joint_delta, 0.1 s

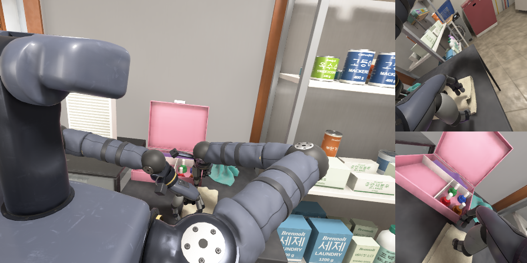R joints 111 47 -119 109 60 -57 75, 589 -199 57, 5 0 -100, 100 0 5, 32, tips 15 23 124, 24 70 125, 6 71 125, -10 40 66, -21 39 59. L joints 93 6 -94 104 73 -50 30, 392 -182 50, 1 -3 -100, -26 97 -3, 41, tips 15 -19 124, 23 -75 126, 6 -75 125, -10 -40 66, -22 -39 59. Torso joints 552. Base. Camera -184 -211 545, 94 3 -33, 7 -99 9

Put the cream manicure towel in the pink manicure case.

R534512510506543482468501t500500500i500500500m500501500l500500500 L534515521513545486489501t500501501i500499500m500500500r500500500l500500500 T499 B500500500
